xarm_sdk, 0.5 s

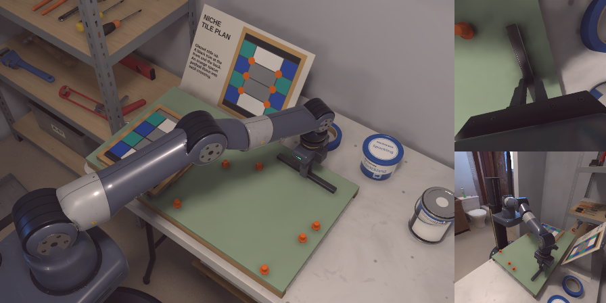R 685 -281 798, 0 0 -100, 100 -8 0, 18. Base. Camera -158 -632 1917, 52 39 -76, 60 -80 0
arm.set_servo_cartesian([685.4, -280.8, 798.1, -179.9, -0.1, 85.5])
arm.set_gripper_position(135)
base.move(0.0, 0.0, 0.0)

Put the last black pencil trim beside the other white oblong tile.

arm.set_servo_cartesian([678.1, -234.7, 843.6, -180.0, -0.2, 85.9])
arm.set_gripper_position(73)
base.move(-0.1, -0.2, 0.0)
